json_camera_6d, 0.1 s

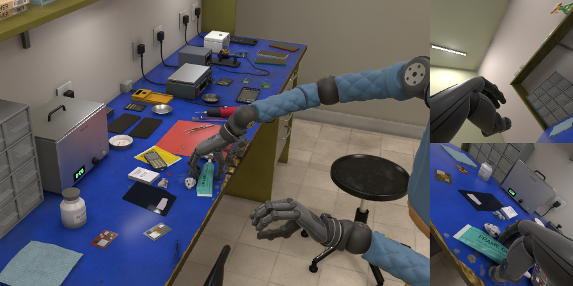R -24 95 1567, -4 88 47, -100 -6 3, 50, tips 17 12 124, 26 78 125, 6 78 124, -15 78 121. L 99 181 1095, -95 32 4, 30 81 50, 30, tips 17 -24 124, 26 -70 125, 6 -70 125, -15 -70 121. Camera 1616, 3 -88 -48
{"right": {"position": [-0.024, 0.095, 1.567], "rotation": [-0.057, 0.470, -0.881, -0.998, -0.063, 0.031], "gripper": 0.050, "thumb": [0.017, 0.012, 0.124], "index": [0.026, 0.078, 0.125], "middle": [0.006, 0.078, 0.124], "ring": [-0.015, 0.078, 0.121]}, "left": {"position": [0.099, 0.181, 1.095], "rotation": [-0.133, -0.486, 0.864, 0.296, 0.812, 0.503], "gripper": 0.030, "thumb": [0.017, -0.024, 0.124], "index": [0.026, -0.070, 0.125], "middle": [0.006, -0.070, 0.125], "ring": [-0.015, -0.070, 0.121]}}

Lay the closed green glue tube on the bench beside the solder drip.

{"right": {"position": [-0.024, 0.080, 1.559], "rotation": [-0.058, 0.471, -0.880, -0.997, -0.066, 0.030], "gripper": 0.051, "thumb": [0.017, 0.012, 0.124], "index": [0.026, 0.079, 0.125], "middle": [0.006, 0.079, 0.124], "ring": [-0.016, 0.078, 0.121]}, "left": {"position": [0.099, 0.180, 1.094], "rotation": [-0.133, -0.487, 0.863, 0.296, 0.812, 0.503], "gripper": 0.030, "thumb": [0.017, -0.024, 0.124], "index": [0.026, -0.070, 0.125], "middle": [0.006, -0.070, 0.125], "ring": [-0.015, -0.070, 0.121]}}
